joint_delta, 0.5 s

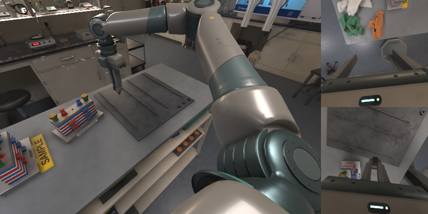R joints 113 41 -113 89 107 -84 -56, 658 -291 184, -1 -1 -100, -99 -16 1, 17. L joints 136 68 -94 120 -54 113 -120, 385 378 380, -1 0 -100, 0 -100 0, 128. Torso joints 699. Base. Head -43 42. Camera 116 -56 570, 54 -51 -68, -69 -73 0

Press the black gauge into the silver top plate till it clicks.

R465317531334531493491491 L500501500500500500500500 B500500500 E501500
